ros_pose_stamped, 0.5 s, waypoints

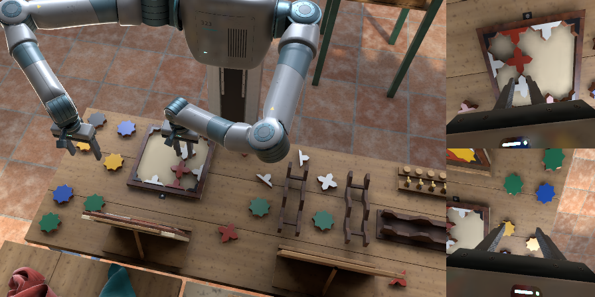R 479 -433 138, 0 0 -100, -4 -100 0, 84. L 372 -113 55, 1 0 -100, -5 -100 0, 34. Base. Camera 1168 184 1429, -52 -10 -85, -17 98 -1
right_pose: {position: {x: 0.4792, y: -0.4327, z: 0.1379}, orientation: {x: -1.000, y: 0.020, z: 0.002, w: 0.000}}
right_gripper: {position: 0.0841}
left_pose: {position: {x: 0.3719, y: -0.1131, z: 0.0550}, orientation: {x: 1.000, y: -0.023, z: 0.004, w: 0.001}}
left_gripper: {position: 0.0339}
base: {forward: 0.0000, left: 0.0000, turn_left: 0.000}

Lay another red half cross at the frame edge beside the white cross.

right_pose: {position: {x: 0.4792, y: -0.4324, z: 0.1381}, orientation: {x: -1.000, y: 0.020, z: 0.002, w: 0.000}}
right_gripper: {position: 0.0850}
left_pose: {position: {x: 0.3924, y: 0.0793, z: 0.1288}, orientation: {x: 1.000, y: -0.023, z: -0.001, w: -0.002}}
left_gripper: {position: 0.0841}
base: {forward: 0.0000, left: -0.0001, turn_left: 0.000}
